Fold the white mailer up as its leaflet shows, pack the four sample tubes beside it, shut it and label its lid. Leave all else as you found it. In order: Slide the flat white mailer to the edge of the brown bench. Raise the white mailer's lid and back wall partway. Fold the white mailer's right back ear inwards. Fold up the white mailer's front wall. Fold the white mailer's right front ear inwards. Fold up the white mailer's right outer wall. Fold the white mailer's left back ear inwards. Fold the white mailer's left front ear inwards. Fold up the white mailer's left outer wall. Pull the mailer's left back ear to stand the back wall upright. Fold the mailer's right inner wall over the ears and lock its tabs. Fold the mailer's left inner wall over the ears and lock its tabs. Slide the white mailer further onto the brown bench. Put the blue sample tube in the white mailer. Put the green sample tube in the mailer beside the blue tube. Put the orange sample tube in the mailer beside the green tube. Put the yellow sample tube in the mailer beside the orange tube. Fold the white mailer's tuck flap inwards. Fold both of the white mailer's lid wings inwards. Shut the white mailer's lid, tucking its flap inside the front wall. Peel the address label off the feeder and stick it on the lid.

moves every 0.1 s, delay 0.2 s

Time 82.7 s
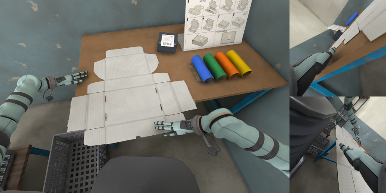C558 R531632285495600501404495529024t547587562i522620581m503628586e617596240 L403642357528593525430537439023t546413562i522383585m504371586e387591265 E502550

Li500497496
hold
hold
hold
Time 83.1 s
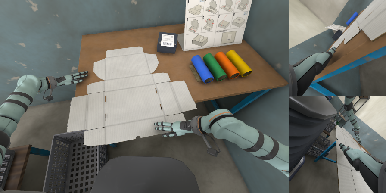C558 R531632285495600501404495529024t547587562i522620581m503628586e617596240 L403642357528593525430537439023t546413562i522382584m504371586e387591265 E502550

L500498499
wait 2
R502506490500497500500 L503498499
R503514483500495500500 L504498500500501499500
R502516487e498506485 L503498500
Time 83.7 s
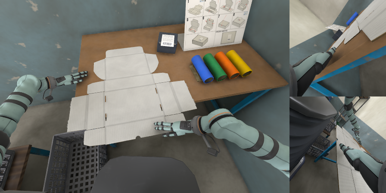C558 R531633283495600501404495527024t547587562i522620581m503628586e617596239 L404642357528593525430537439023t546413562i522382584m504371586e387591265 E502550

R501516495500499500500e495508489
R501516498m501499501
R501516499m501499501
R500510499m502499502
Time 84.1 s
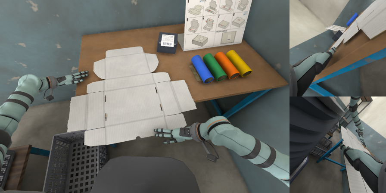C558 R531641280494600501403494524025t547587562i522620581m503630584e616598234 L404642357529593524430538440023t546413562i522382584m504371586e387591266 E502550

hold
hold
hold
Rm500498502 L518498509
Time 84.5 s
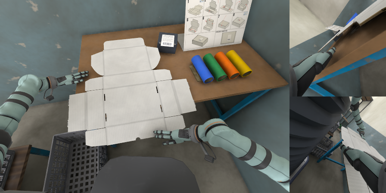C558 R531643280494600501403494525025t547587562i522620581m504630584e615599233 L404642357529593524430538440023t546413562i522381584m504371586e387591266 E502550

L536498519500501501500
Rm500498503 L542498522
L543498522500501500500
L542498522
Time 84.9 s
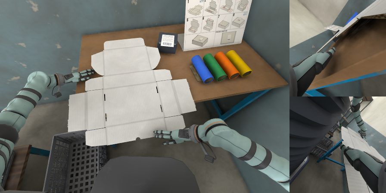C558 R531643280494600501403494525025t547587562i522620581m504630585e615599233 L416642364529593524429537440024t546413562i522381584m504371586e392592272 E502550

R499496499m500499502 L539497520501501500500
R495479500501504502500m500498502 L524497511501501500500
R490464503502508505500m500499501 L508498503i500500499
R479474514502510506500m500501499
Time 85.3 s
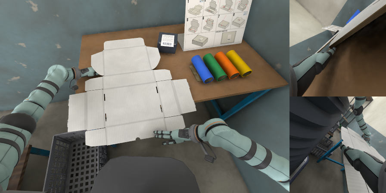C558 R530639280493600502404493527024t547587562i522620581m504627588e615599233 L432642372529593523428537442024t546413562i522381584m504371586e401592279 E502550

R469492528502511505500m500503497
R465500535502512505500e460531518 Li500500499
R465502536503512505500m500502497e457529515 Li500497496
R465502535504512505500e457525514
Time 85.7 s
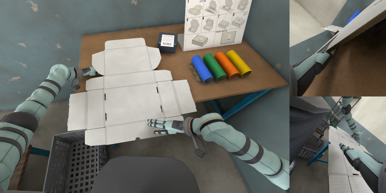C558 R517634293485599507412484544024t547587562i522620581m504628587e605608239 L432642372529593524428538442022t546413562i522384587m504371586e401593280 E502550

R465503534503512505500e456521513
R465506533503511504500
R468509530504509504500 Li501497496
R480512518503505503500
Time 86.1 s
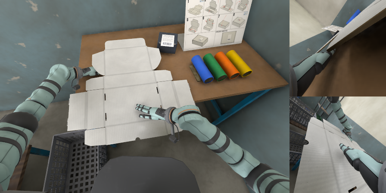C558 R503636307481597512420477556024t547587562i522620581m504627588e586617246 L432642372529593524428538442023t546413562i522382585m504371586e401593279 E502550

R493515505501502501500m500502498
R500517499m499501498
R502516499
R501512499m500499501
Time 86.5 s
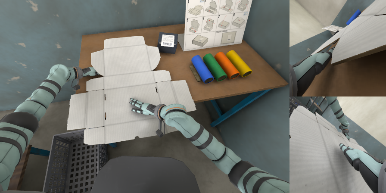C558 R498641312478596516424473559027t547587562i522621580m504632582e580619245 L432642372530593524428538442023t546413562i522382585m504371586e401593280 E502550

Ri500499502
Ri500497505m500497503
Ri500495506m501496504
Ri501496505m501495505 L500494499500501500500
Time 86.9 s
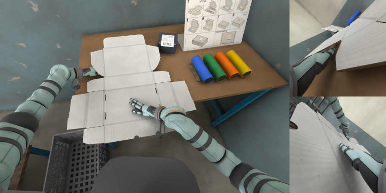C558 R497643312477596517425471559029t547587562i522624577m503634579e580619244 L432642372530593524428538442023t546413562i522382585m504371586e401593280 E502550

Ri501496505m501495505 L500476497501505498500
Ri501495506m501495505 L499457495503509496500
Rm501494506 L499450489503512495500e481484498
Ri500495506m501494505 L499450483502514496500t501500500
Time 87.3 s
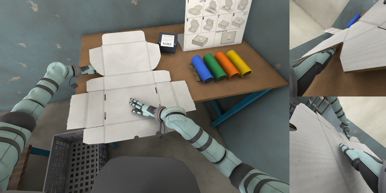C558 R497643312476595518425470559028t547587562i523623578m503633580e580619244 L432633371534591524425541448023t546413563i522382584m504371586e398590280 E502550

Ri500495506 L501454478501514497500
Ri501494506m501495504 L503457473501512498500
R502506499m501494505 L504460467500510499500t502500498
Ri500494506m500494506 L504464462499509501500t503500498
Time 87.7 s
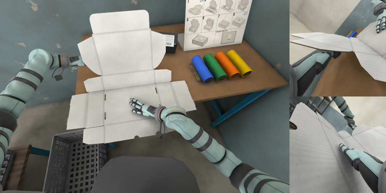C558 R497643312476596517425471559027t547587562i523623579m504632580e581619244 L432611360542589518418546466023t545413564i522382584m504371586e389583275 E502550

Ri500493506m500494507 L505472457498508502500
Rm500493507 L507479454498507502500i500498497
Ri501493505m500493508 L508486452499507502500t504501499e479486471
Ri501494505 L507492451499507502500
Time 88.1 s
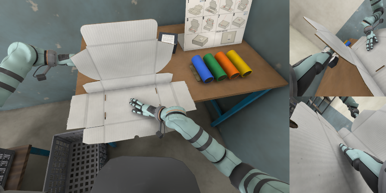C558 R497643312477596517425471559027t547587562i523623578m504631580e581619245 L434600344540591513413542473023t545412562i522382584m504371586e378577265 E502550

Ri500493507m500492509 L508498450499506501500t504501499
Ri500493508m500492510 L509504450499505501500
Rm500492511 L509510452
Ri500492509m500491511 L508516454
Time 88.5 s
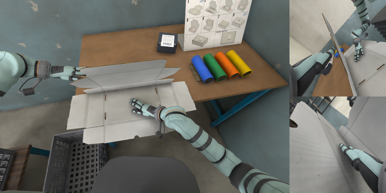C558 R498643312477596517425471559027t547587562i523622578m504631580e580619245 L437600322538592509410539480023t547412562i522382584m504371586e370573250 E502550

Rm500491511 L508522456
Ri500492509 L507523464t501501501
Ri500492509m500490511 L502505494
Ri500492509 L496485526
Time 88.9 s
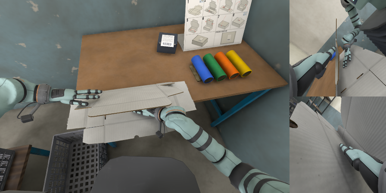C558 R497643313477596517425471559027t547587562i523622579m504632582e580619245 L440609304539592509410540481023t548413561i522382584m504371586e369575234 E502550

Ri500491509m500490512 L494476541
Ri500491510m500489512 L493476544t500500501
Rm500488513 L491484546500498500500t499500501
Ri500492508m500489512 L490493548501496499500
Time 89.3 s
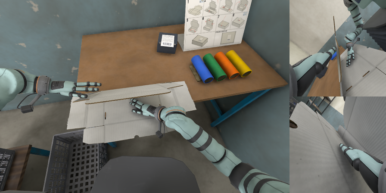C558 R497643313476595518425470559026t547587562i523621580m504631583e580619245 L438601318539592508410540481024t548413562i522382584m504371586e370573247 E502550

Ri500491509m500488513 L489497549501495498500
Ri500491509 L489499548501494498500
Ri500491510m500488512 L485506542502494498500
Rm500487513 L480514535502494499500t501500500
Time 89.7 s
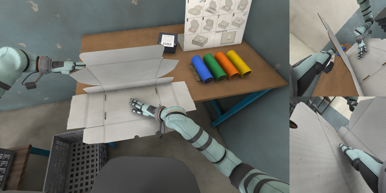C558 R497643313476595518425470559026t547587562i523621581m504630584e580619245 L432600342542590511413543475023t547413563i522382584m504371586e376576262 E502550

L478518532502493499500
Ri500492508m500488512 L477519530502493499500
L472518523501495499500
L466516515501496499500
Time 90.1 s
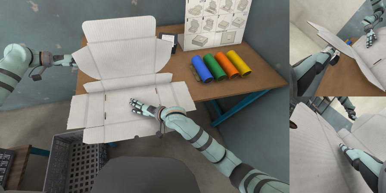C558 R497643313476595518425470559026t547587562i523621581m504630584e581619245 L422608356543589516417546468024t548413563i522382584m504371586e383580271 E502550

L461515509501496500500t499499500
Ri500492508 L462513506501496500500e511501513
Rm500487512 L477508503e509502510
hold
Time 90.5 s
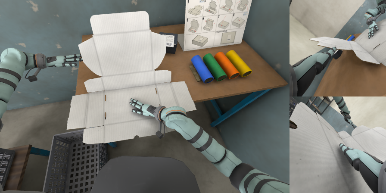C558 R497643313476595518425470559026t547587562i523621581m504630584e581619245 L408613360544588519419548465023t547413563i522382584m504371586e388580277 E502550

Ri500491508 L499500499
Rm500485513
hold
Rm500485513
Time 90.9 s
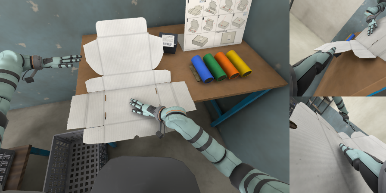C558 R497643313476595518425470559025t547587562i523620581m504629584e581619245 L406615360543588519419547464023t547413563i522382584m504371586e388580277 E502550

Ri500491509m500485513 L501499500
Ri500492508 L501499501
Ri500491509m500486513
Ri500491508
hold
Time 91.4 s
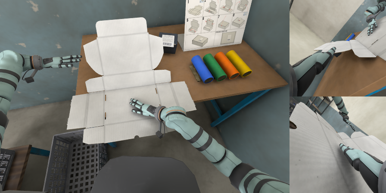C558 R497643313476595518425470559025t547587562i523620581m504629584e581619245 L406615360543588519419547464023t547413563i522382584m504371586e388580278 E502550

Ri500492508
Ri500491509 L500494496499502501500
Rm500485514 L498485490498505504500
L497479486498507506500
Ri500491509m500484515 L496477484498508507500
L500481479497507508500
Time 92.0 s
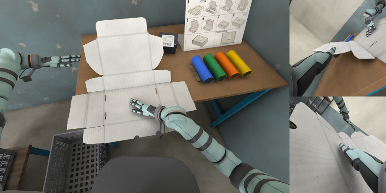C558 R497643312476595518425470559025t547587562i523620581m504629584e581619245 L404610357540591515415542469023t547413563i522382584m504371586e385577276 E502550

L507488470496504510500
Ri500492508 L512493462496503512500
L514494459496503513500
Rm500483515 L521499463495502511500
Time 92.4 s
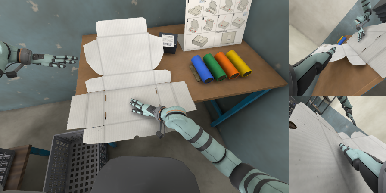C558 R497642313476595518425470559025t547587562i523620582m504629585e581619245 L406604344525596508407527474023t547413563i522382584m504371586e377573266 E502550

L532508471492500509500
Ri500492508 L539513477491499508500
L542514479491499508500
L542514478491498508500
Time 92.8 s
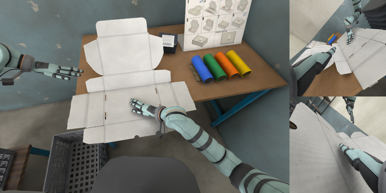C558 R497642313476595518425470559025t547587562i522620582m503629585e581619245 L415606332511599499404511473023t547413563i522382584m504371586e372570258 E502550

L541514478491498508500
Rm500483516 L541516482492498507500
Rm501482516 L541520489492498506500
L541524495493497505500
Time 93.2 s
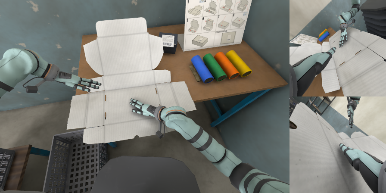C558 R497642313476595518425470559025t547587562i522620582m503629585e581619245 L433613322498599486405494470023t547413563i522382584m504371586e374571262 E502550

L540526498494496504500
Ri500493507 L532525499495497503500
Rm500483515 L518522499498499502500
L507521499
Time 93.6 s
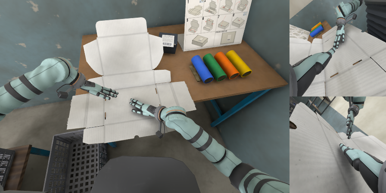C558 R497642313476595518425470559025t547587562i523620582m504629585e580619245 L449625319491597475407483467023t547413563i522382584m504371586e383579272 E502550

L502521500500500500500
L501516500
Rm501483514
Lm496503504
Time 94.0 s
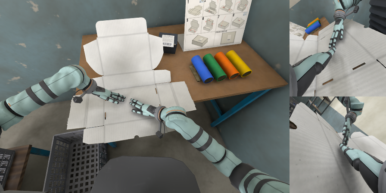C558 R498643313476595518425470559025t547587562i522620582m502629585e581619246 L453634320493597476407485466026t547413563i522381584m507367580e386584272 E502550

Li500498497m496504505
Ri501494506m502483515 Li500498497m495505506
R505500500 Lm495505507
R509484502496499494500i501494506 Li500498496m494506508
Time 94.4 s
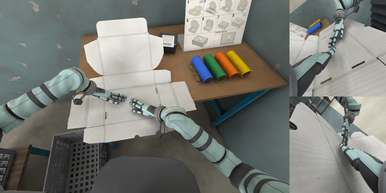C558 R498643313476595518425470559025t547587562i522620582m503629585e581619246 L453634320495597477407487465026t547413563i523381583m507367580e385585271 E502550

R519476505496497494500 Li500498496
R534480508496495495500i501502498m501487509 Li499499497
R544486509496493495500i500505495m500502498e537478516 Li499499497m493508511
R547487509497492496500i500505494m499511491 Li499499497m492509511
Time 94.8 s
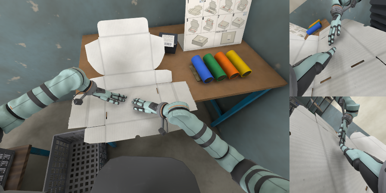C558 R506635315481597514421477557014t547587562i523615587m505612600e588615251 L453634320494597476407486466027t547413563i523380582m507365578e385585270 E502550

R546489512498493496500m499513489 Li499499496m492511513
R545492515498494497500i500502498 Lm491513515
R545494517498495498500m500507494e527476506 L499505499m491513514
R545494518498495498500m500504496e522479504 Li500500501m491513515
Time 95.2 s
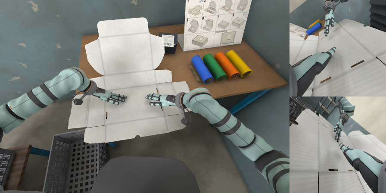C558 R523631319485598509415483550021t547587562i523619582m504623591e604603255 L453634320494597476407486466028t547413563i522379581m506366579e385585270 E502550

R544494519498495497500m500503497e518480505 Lm490514515
R544495519499496497500m500502498 Li500502504m491515516
R544495519499496498500 Li501501502m491516517
R544495519499495498500 Lm491517517
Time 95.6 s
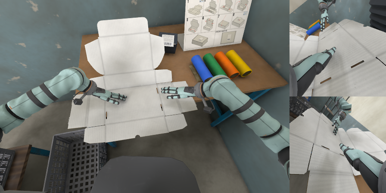C558 R543628327488599506411487543024t547587562i523621581m504628587e612594257 L453634320495597477407487466028t547413563i522379580m505366579e385585270 E502550

R531499525499497498500 Lm491518518
R510506536499501499500 Lm491519518
R495512544500503499500 Li500499499m491520518
R490513546500503499500 Lm492521519
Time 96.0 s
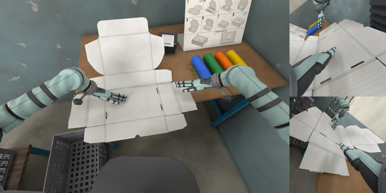C558 R559628340489599504409489540025t547587562i523621581m504629585e611590264 L453633320495597477407487466027t547413563i523379581m504367580e384585270 E502550

R488513545500503499500 Lm492522519
R488512543501503499500 Lm492524520
R480508532501498499500 Lm492524520
R467502514501490499500i499500500 Lm494524520
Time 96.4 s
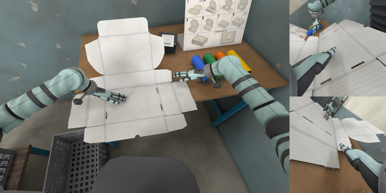C558 R555634359490599504410489543025t547587562i524621581m504629585e597589279 L453633320495597477407487466026t547413563i523378580m502369582e385585270 E502550

R469493498501487499500 Li500500499m495524520
R488485488501489499500 Lm495523519
R496482479500489500500 Lm495523519
R494480471500487500500 Lm496523519
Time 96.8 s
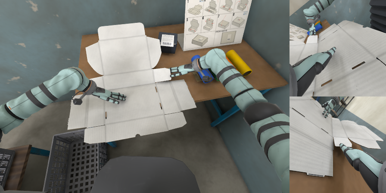C558 R546633361489599503405489530025t548587562i521620582m504629585e591588285 L453633320496597478407488466025t547413563i523379581m502370584e384585269 E502550

R488480465500487501500 Li500499499
R481484463500489502500i502500499
R473491467500494503500i502501499 Lm497524520
R466501475499500502500m500501499 Li500498498
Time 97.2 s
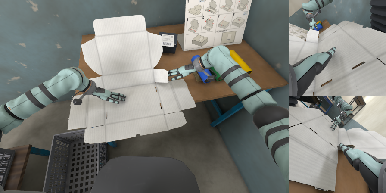C558 R542625348488599502402488513025t547587562i522620582m504629585e598589280 L453633320496597478407488466025t547413563i523380582m502370584e384585269 E502550

R462511485499504501500 Lm498525520
R460518493499507500500i499499501 Lm498525520
R470517498500506500500
R485508501500503500500m500499501 Lm498525520
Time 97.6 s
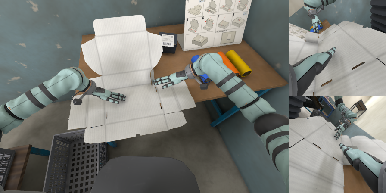C558 R527627339486599502402486514026t547587562i523621581m503630584e594594278 L453633320496597478407488466025t547413563i523379581m502370584e384585270 E502550

R495503501 Lm498526520
R498501501m500499501
R499501502m500500499 Lm498526521
R499501502m500499500
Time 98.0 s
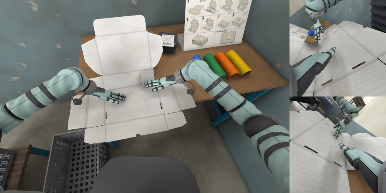C558 R521631339487599502403486519025t547587562i522620582m504630585e591596278 L453633320496597478407488465025t547413563i523379581m503370585e384585270 E502550

R499502502m500498501 Lm499526520
R499502502
R498501501m500498502
R498501501
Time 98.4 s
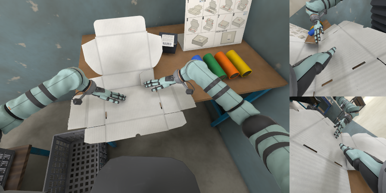C558 R520632340486599502403486518025t547587562i522620582m504628585e590596278 L453633320496597478407489465025t547413563i523379581m503371585e384585270 E502550

R498501502 Lm498526520
R498501502
R507494498500499500500
R522480492500496501500m499500501e517494494
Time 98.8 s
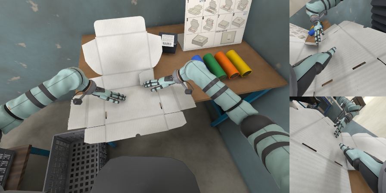C558 R519633341486599502403486518024t547587562i522620582m504628586e589596279 L453633320496597478407489465025t547413563i523379581m503371586e384585270 E502550

R535475493500492502500
R543479501500489503500m499499501
R546485508500489502500m500501499
R547489511500490501500 Lm499526519
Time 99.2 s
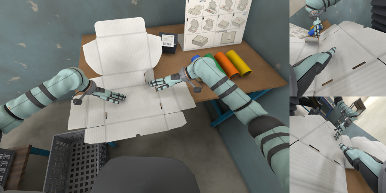C558 R530626339484599501402484510024t547587562i522620582m503628587e597592277 L453633320496597478407489465025t547413563i523379581m503371585e384585270 E502550

R537492509500493500500
R517495505 Lm499527519
R504498501
hold
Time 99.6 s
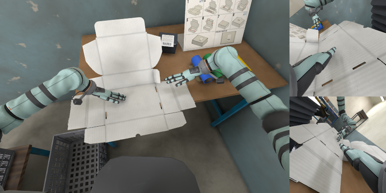C558 R547621343482598500402482498025t547587562i522620582m503629585e601587278 L453633320496597478407489465025t547413563i523379581m504371586e384585269 E502550

Lm499527520
hold
hold
R498500501
hold
